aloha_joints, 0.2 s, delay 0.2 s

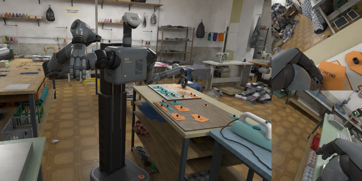R joints -37 69 73 139 77 -103 49, 331 -490 399, 0 0 -100, 82 -57 0, 96, tips 17 -13 122, 29 106 123, 6 107 125, -18 107 121. L joints -30 25 72 94 31 -71 11, 22 792 81, 0 -1 -100, -21 -98 1, 3, tips 16 -37 124, 24 -57 125, 6 -55 124, -13 -42 57. Torso joints 710. Base. Camera 1131 -904 583, -70 65 -28, 67 74 4
[-0.517, 0.430, 1.250, 1.639, 0.534, -1.231, 0.186, 0.03, 0.016, -0.037, 0.124, 0.024, -0.057, 0.125, 0.006, -0.055, 0.124, -0.013, -0.042, 0.057, -0.649, 1.206, 1.276, 2.421, 1.338, -1.790, 0.856, 1.00, 0.017, -0.013, 0.122, 0.029, 0.106, 0.123, 0.006, 0.107, 0.125, -0.018, 0.107, 0.121, 0.710, 0.000, 0.000, 0.000]

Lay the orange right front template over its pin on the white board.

[-0.471, 0.497, 1.284, 1.488, 0.346, -1.235, 0.425, 0.00, 0.017, -0.045, 0.121, 0.024, -0.052, 0.123, 0.006, -0.052, 0.122, -0.013, -0.043, 0.056, -0.649, 1.206, 1.276, 2.422, 1.338, -1.790, 0.856, 1.00, 0.017, -0.013, 0.122, 0.029, 0.106, 0.124, 0.006, 0.107, 0.125, -0.018, 0.107, 0.121, 0.710, 0.000, 0.000, 0.000]
